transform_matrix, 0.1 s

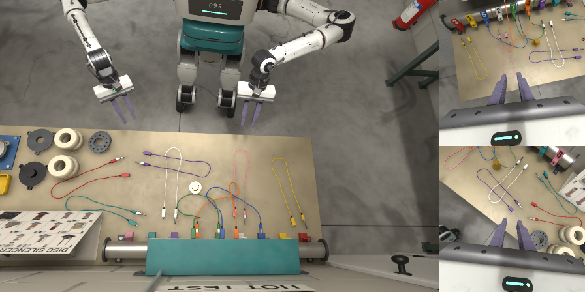R 548 -299 215, 37 23 -90, 55 -83 2, 29. L 545 171 282, 43 -1 -90, -2 -100 0, 29. Base. Camera 973 7 1214, -33 6 -94, -8 99 9
right matrix: 0.745 0.554 0.370 0.548 0.506 -0.832 0.228 -0.299 0.435 0.017 -0.900 0.215; gripper: 0.029
left matrix: 0.903 -0.017 0.430 0.545 -0.015 -1.000 -0.007 0.171 0.430 -0.001 -0.903 0.282; gripper: 0.029
base: 0.000 0.000 0.000

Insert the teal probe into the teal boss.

right matrix: 0.746 0.554 0.368 0.549 0.506 -0.832 0.228 -0.299 0.433 0.016 -0.901 0.214
left matrix: 0.904 -0.017 0.428 0.546 -0.016 -1.000 -0.007 0.171 0.428 -0.001 -0.904 0.281
base: 0.051 0.001 0.044
